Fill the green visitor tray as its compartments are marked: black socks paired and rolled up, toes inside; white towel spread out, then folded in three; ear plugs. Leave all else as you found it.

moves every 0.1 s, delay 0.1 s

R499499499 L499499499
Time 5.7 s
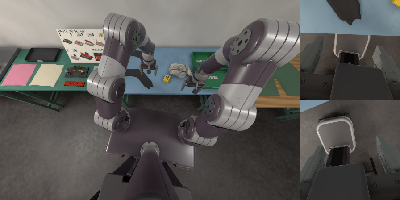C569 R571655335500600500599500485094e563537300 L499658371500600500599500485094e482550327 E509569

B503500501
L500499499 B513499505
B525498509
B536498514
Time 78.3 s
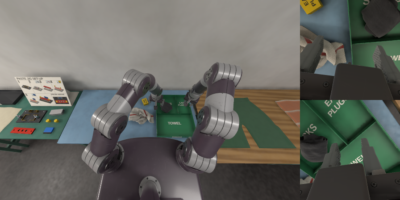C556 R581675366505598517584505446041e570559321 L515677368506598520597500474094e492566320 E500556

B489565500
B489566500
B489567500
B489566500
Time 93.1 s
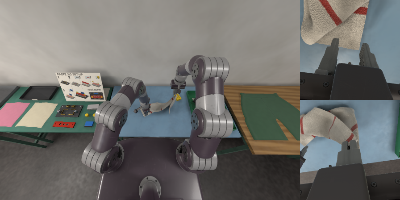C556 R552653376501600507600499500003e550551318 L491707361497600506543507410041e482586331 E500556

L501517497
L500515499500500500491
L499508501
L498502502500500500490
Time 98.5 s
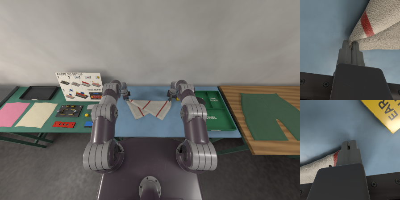C556 R555711398501600505597501475003e553607342 L443710398500600507526507404005e449606342 E500556

hold
R502499500500500500516
R503499501500500500535
R504498501
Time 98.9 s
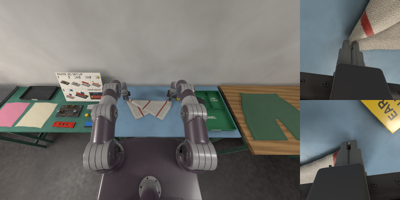C556 R556711399501600505597501475019e553608342 L443710398500600507526507404005e449607342 E500556

R504495500
R502480495
R499466488500499500500
R495470483500493500500
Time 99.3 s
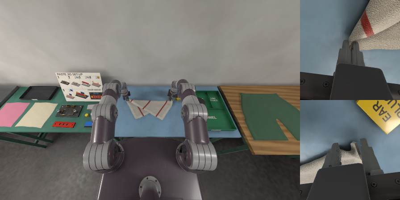C556 R557707399500600505597501475038e554604342 L443710398500600507526507404005e449606342 E500556

R492482479499486500500
R489492476499483499500
R487497474499482499500
R486498473499481500500
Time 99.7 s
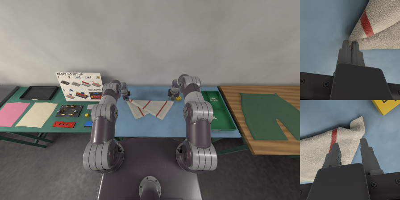C556 R554699391500600505600500492038e552590339 L443710398500600507526507404005e449607342 E500556

R486499473499481500500
R487500474499482500500
R487500474499482499500
R487499474498482499500
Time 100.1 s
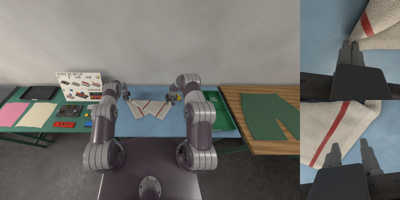C556 R548699379499600504598500521038e549584336 L443710398500600507526507404005e449607342 E500556

R486499474498482500500
R487500475499482500500
R487500475499481500500
R487499475499482500500
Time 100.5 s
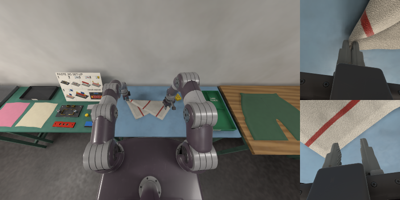C556 R542699370500600502590499544038e545579333 L443710398500600507526507404005e449607342 E500556

R487499475499482500500
R487500474499482500500
R487500474499482500500
R488500474499482499500
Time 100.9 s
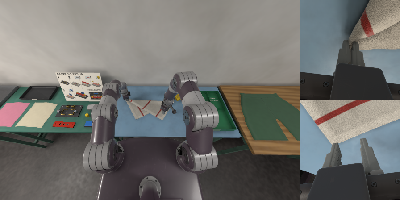C556 R536699357500600501571499570038e540576330 L443710398500600507526507404005e449607342 E500556

R488500477499483499500
R493499486500489500500
R498499494
hold
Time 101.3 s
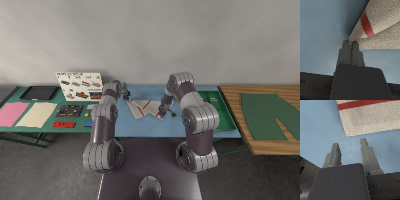C556 R531699349501600501553499585038e536574328 L444710399500600507526507404005e449607342 E500556

hold
R499516505503499498500
R496531509506497496500
R496530507
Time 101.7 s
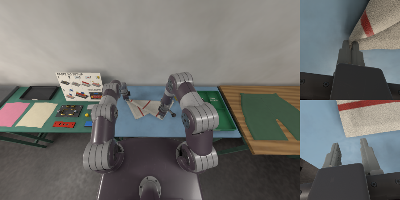C556 R531702350502600502552497585038e534577328 L443710399500600507526507404005e449607342 E500556

R498522503502499499500
R499519501
R500515500501500500491
R501509500
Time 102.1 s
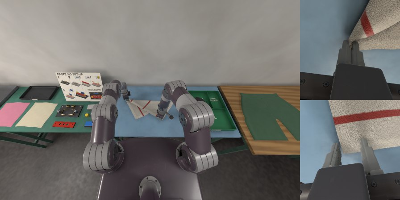C556 R529713352504600506550493586038e532589329 L443710398500600507526507404005e449607342 E500556

R502504501500500501490
R503504503
R504504504500500500490
R504504504
